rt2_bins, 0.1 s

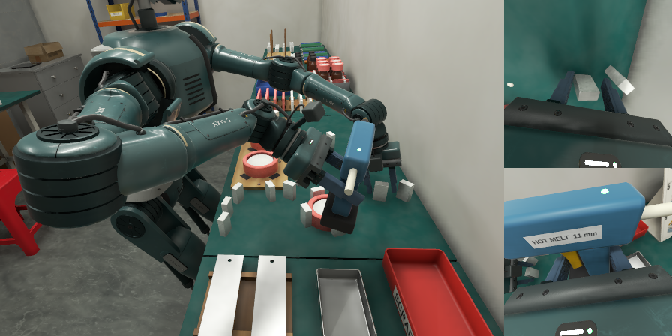R 467 -321 208, 83 -25 -50, -29 -96 1, 58. L 595 -85 32, 25 -8 -96, 92 -27 27, 48. Base. Camera 351 -745 513, -12 84 -52, 99 9 -8

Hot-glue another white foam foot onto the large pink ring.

0 128 128 128 128 128 128 126 128 128 128 128 128 128 152 128 128 128
